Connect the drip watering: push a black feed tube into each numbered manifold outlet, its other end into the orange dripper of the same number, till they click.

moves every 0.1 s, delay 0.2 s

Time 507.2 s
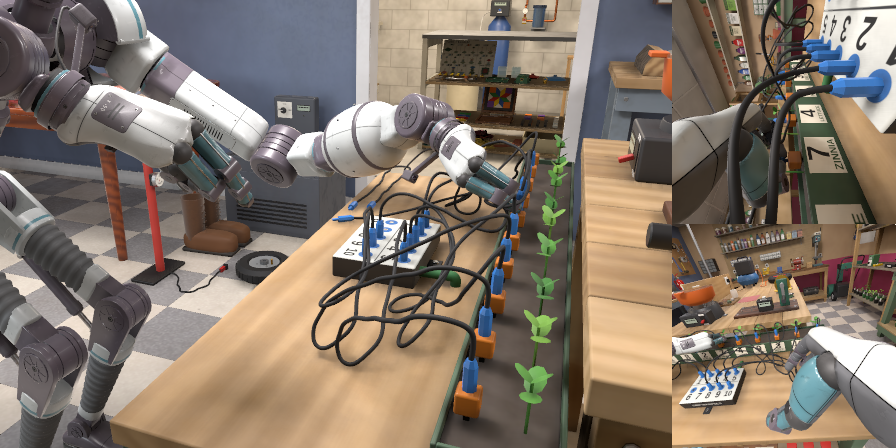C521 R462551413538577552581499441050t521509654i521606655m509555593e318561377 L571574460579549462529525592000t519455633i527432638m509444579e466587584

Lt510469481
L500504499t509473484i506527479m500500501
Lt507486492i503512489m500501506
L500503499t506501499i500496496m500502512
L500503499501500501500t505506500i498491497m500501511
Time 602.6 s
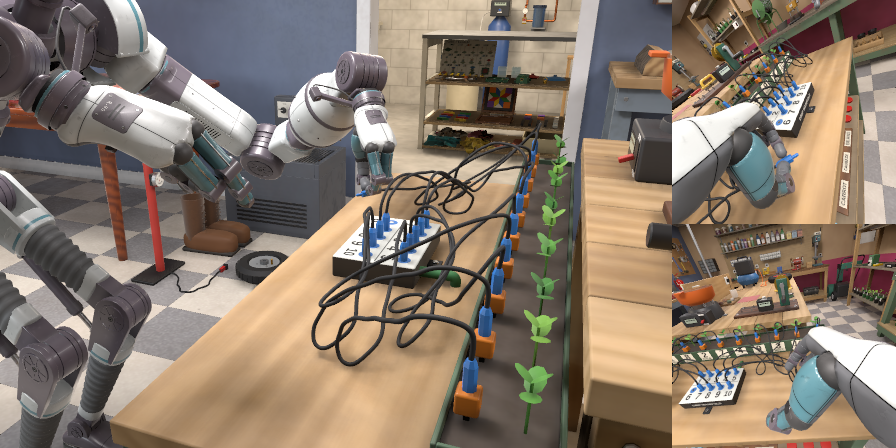C521 R462551413538577552581499441050t521509654i521606655m509555593e318561377 L516588515499600491465508593001t525459634i528432636m509444578e453595623

L499513501503496502500
L499511501
L500510500500500500500
L500509500
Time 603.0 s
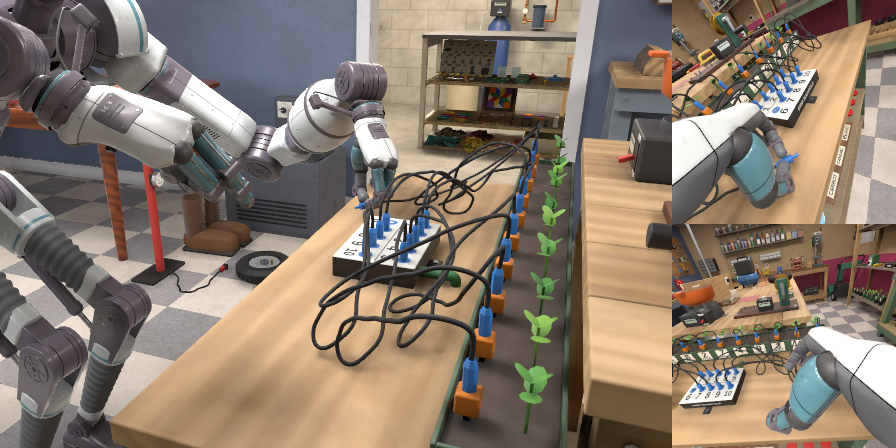C521 R462551413538577552581499441050t521509654i521606655m509555593e318561377 L515594515493600496456500590001t525459634i528432636m509444578e453596622

L500506500
hold
hold
hold
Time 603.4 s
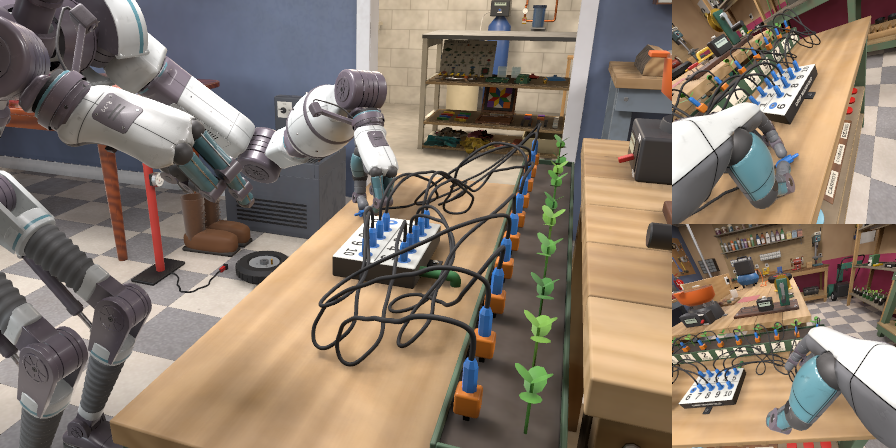C521 R462551413538577552581499441050t521509654i521606655m509555593e318561377 L515598515493600496456500590001t525459634i528432636m509444578e451597622

hold
Lt500495497i500505497
Lt500498499i500502499
L499499500t500501500i501500500
Li500499500
L500498500t500501500i500498500
